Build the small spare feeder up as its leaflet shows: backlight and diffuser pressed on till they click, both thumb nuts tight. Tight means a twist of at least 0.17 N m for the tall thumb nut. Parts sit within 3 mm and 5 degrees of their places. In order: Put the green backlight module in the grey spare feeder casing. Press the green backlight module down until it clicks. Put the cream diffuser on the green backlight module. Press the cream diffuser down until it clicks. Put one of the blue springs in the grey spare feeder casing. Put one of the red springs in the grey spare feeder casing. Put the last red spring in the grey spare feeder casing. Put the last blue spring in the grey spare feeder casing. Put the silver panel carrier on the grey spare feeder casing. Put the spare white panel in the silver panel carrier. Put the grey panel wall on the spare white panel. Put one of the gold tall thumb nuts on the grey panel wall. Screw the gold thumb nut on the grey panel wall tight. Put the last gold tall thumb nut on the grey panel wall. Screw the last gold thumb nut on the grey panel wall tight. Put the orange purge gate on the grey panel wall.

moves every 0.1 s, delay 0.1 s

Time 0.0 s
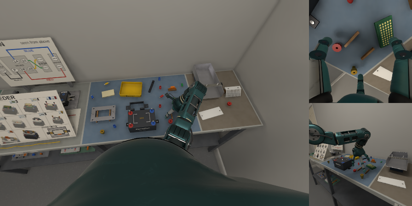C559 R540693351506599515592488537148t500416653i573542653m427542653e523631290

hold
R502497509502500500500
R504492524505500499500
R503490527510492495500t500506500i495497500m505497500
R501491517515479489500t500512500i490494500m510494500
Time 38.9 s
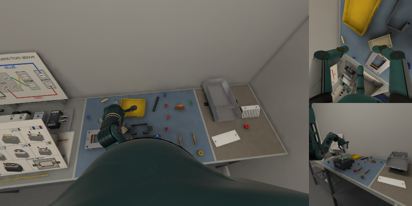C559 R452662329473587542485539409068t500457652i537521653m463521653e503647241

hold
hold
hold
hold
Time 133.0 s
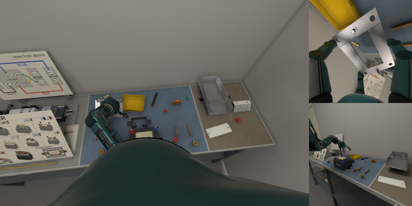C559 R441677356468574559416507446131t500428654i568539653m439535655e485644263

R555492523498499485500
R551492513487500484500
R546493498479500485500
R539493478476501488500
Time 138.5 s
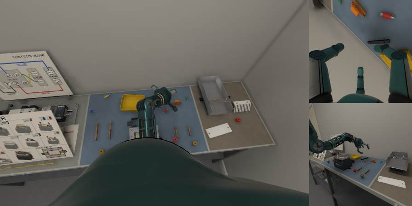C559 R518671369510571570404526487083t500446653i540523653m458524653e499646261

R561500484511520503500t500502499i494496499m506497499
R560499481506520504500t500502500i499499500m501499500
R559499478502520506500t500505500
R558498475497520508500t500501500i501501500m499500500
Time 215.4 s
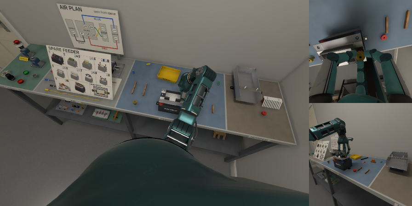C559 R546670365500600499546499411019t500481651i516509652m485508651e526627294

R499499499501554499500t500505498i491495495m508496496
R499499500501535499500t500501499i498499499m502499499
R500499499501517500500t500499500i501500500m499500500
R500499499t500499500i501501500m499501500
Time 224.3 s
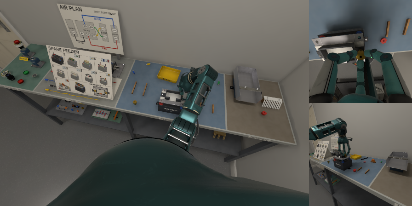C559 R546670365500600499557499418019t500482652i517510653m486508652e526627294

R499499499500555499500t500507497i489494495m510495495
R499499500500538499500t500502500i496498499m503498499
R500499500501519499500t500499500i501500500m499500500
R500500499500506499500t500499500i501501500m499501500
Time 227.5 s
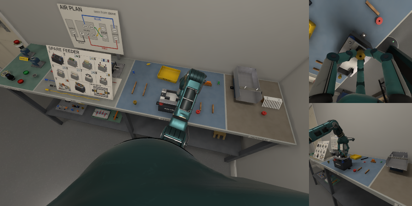C559 R546670365500600500495500400022t500479652i518511653m485509652e520632290

R500500500501442500500t500498499i503502500m497502500
R500499500500441501500i502501500
R500499501500441501500t500502501i496498500m501499501
R500499501500442501500t500503501m503498501
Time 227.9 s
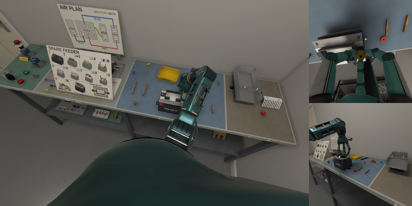C559 R546670365501600500569499427028t500477652i521512653m482510652e527626295

R499500501500445501500t500504500i495497499
R499499501500462501500t500506500i499499500m504498500
R499499500500485501500t500503499i495497498m504498498
R500499500500517500500t500506497i490494495m509495495
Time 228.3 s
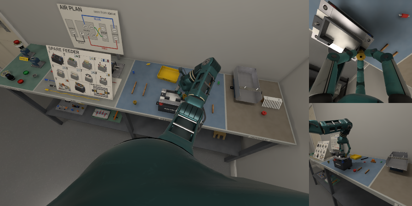C559 R546670365500600500600500491022t500481653i518510653m484509653e532614305

R500500500500543499500t500506496i488493494m511494494
R500500499500556500500
R500501499500558500500t500507497
R499501500500558500500
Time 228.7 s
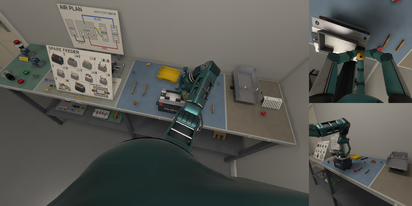C559 R546670365500600500585499448019t500482652i517510652m485508652e530622299

R499501500500558500500t500509496i488493494m510494494
R499501500501559500500t500510495i487492493m512493493
R500501500501555499500t500508497i489494495m509495496
R499499500501538500500t500503499i497498499m503498499
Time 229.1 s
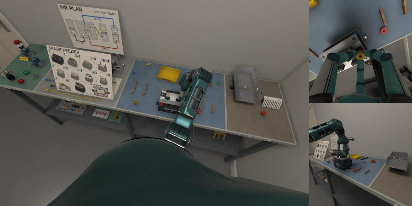C559 R547671365500600499519500402019t500481652i516509652m486508652e523631291

R500498500500520500500t500499500i501501500m499500500
Ri501501500
Rt500499500i501501500m498501500
Rt500498500i502501500m498501500
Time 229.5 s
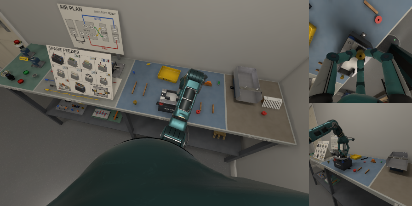C559 R546670365500600500483500401023t500479653i518511653m485509652e519633290

Rt500497500i502501500m497501500
hold
R499501500500485500500t500499500m497502500
R500501500500465500500
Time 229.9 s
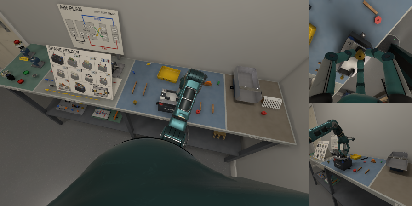C559 R546670365500600500483500401028t500476653i520512653m482510652e519633290

R501501500500452500500m498501500
R501500500500449500500
R500500500500448500500
R500500501500448500500t500501500i498499500m501500500
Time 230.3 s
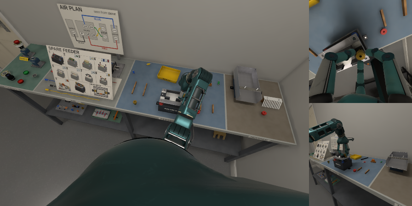C559 R546670365500600500541499409030t500476653i520512653m480512652e524629292

R500500501500463501500t500505500i495497500m504498500
R500500501500483501500t500505500
Rt500505500i499499499m504498500
Rt500500499m504498500
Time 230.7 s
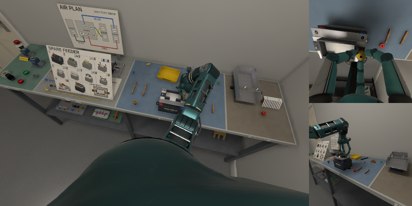C559 R546670365500600500581500441024t500480653i518510653m482510652e529623297

Rt500500499m504497500
Rt500502499i498499499m501499499
Rt500511496i486492493m512493493
Rt500519491i476486486m522487485
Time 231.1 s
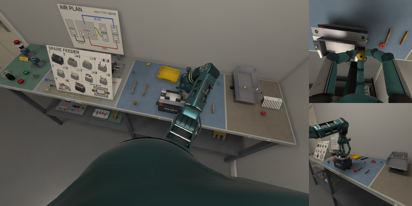C559 R546670365500600500581500441022t500481652i519511653m485509652e529623298

R500500500t500522488i471483481m527484481
Rt500515492i478488487m519489488
Rt500515493m518490489
R500500500500507500500
R500501500500517500500
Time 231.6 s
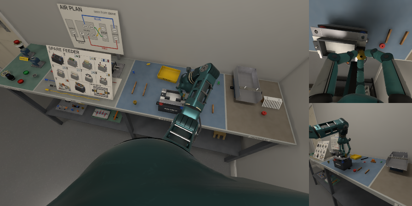C559 R546671365500600500581500441018t500483651i518510652m487507651e529623298

R500501500500524500500t500516492i478487487
R500501500500526500500t500518491i475486485m521488486
R500501500500526500500t500521489i473484482m524486483
R500501501500526500500t500522488i471484481m526485482
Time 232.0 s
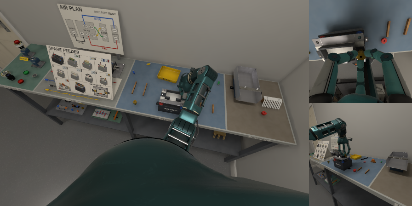C559 R546671365500600500561500421018t500483652i517510652m486508652e527627295

R500501501500527499500
R500501501500526499500t500521488
R501501500500519500500i470483480
hold
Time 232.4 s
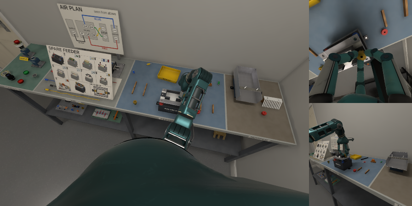C559 R546671365500600500529500404017t500484651i518510653m487507651e523630291

R502500500500503500500m524487483
hold
Ri469483479m524488483
Rt500518490i472484482m522489486
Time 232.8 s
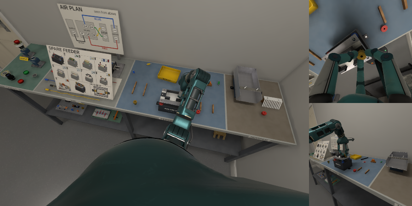C559 R546671365500600500522500402017t500484651i518511653m488507651e523631291

Rt500509496i486492494m510495495
Rt500499500i500500501m500500501
Ri501500500m499500500
R502501501t500499499i501501499m499501499
Rt500499499i501501499m499501499
Rt500497500i503502500m498501500
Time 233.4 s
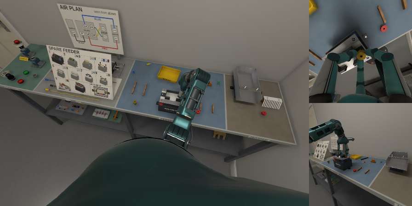C559 R546671366500600500521500402022t500482652i520512653m486508652e523631291

Rt500497500i502501500m498501500
hold
Rt500498500i499500500m498501499
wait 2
Rm500500501
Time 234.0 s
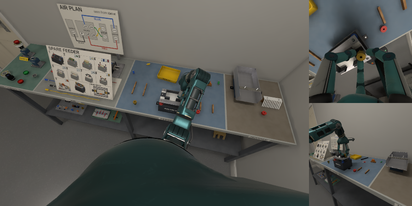C559 R546671366500600500521500402028t500478651i522512653m483510651e522631291

hold
R500492500
R499481500t500499501i501501500m499501500
R493479502509498497500t500494501i504503500m493504501
R483486504520496493500
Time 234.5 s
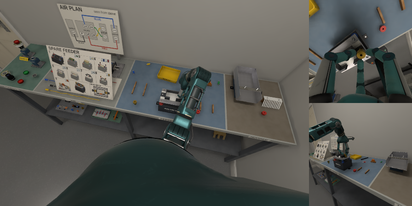C559 R546667366500600500521500402028t500477652i522512653m483510652e523630292

R475492505527494490500t500495500m494503500
R472493506530493490500t500498500m497502500
R471495506531493491500
R470498507531493492500
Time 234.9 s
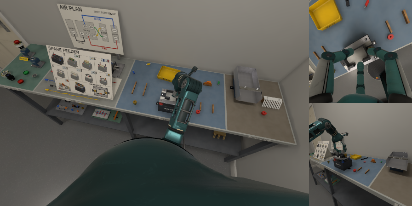C559 R538662369510594534530529409041t500471652i526515653m476514652e514640278

R465499508531491493500
R460499508530490493500
R453501507524489495500
R447505507516488497500
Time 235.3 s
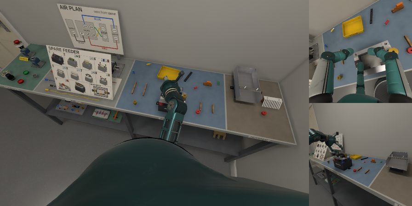C559 R523660373512570571545560433042t500471652i526515653m475514652e505646259

R445513507506487499500
R447523506496487500500
R451529505486488500500
R454532503478489499500
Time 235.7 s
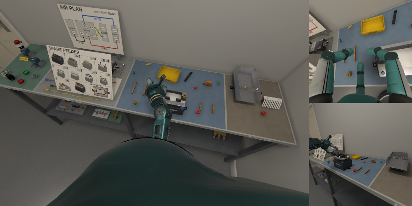C559 R501665376501561579557565449042t500471652i526515653m475514652e502647257

R459531502472490498500
R464530501470491497500
R469528500469493496500
R471527499468493495500
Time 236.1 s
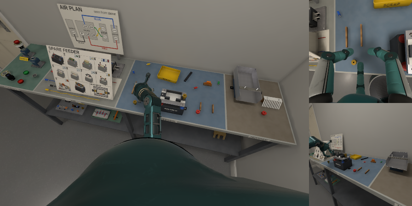C559 R484679377493585552566543438042t500471652i526515653m475514652e500644270

R473524499469494494500
R474523500471494494500
R480517499478495496500
R490507499489497498500
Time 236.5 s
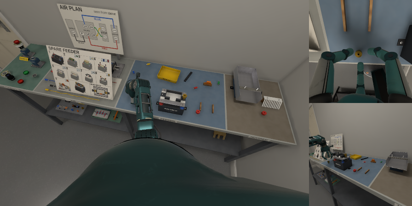C559 R472690375498599510574508433042t500471652i526515653m475514652e495633292

hold
R501499499500500500500
hold
hold
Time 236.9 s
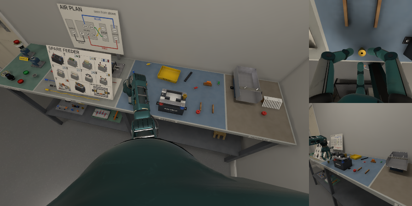C559 R470692374500600500576500435042t500471652i526515653m475514652e493629298

R500508497
R501515493
R501519493500501501500
R501517497
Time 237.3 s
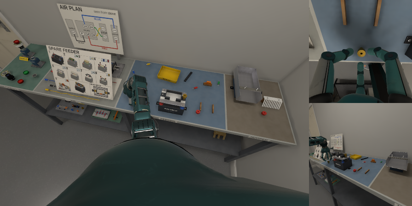C559 R470695373500600500576500435042t500471652i526515653m475514652e493630296

R501511500
R500504501
hold
Rt500502500i496498499m502499500
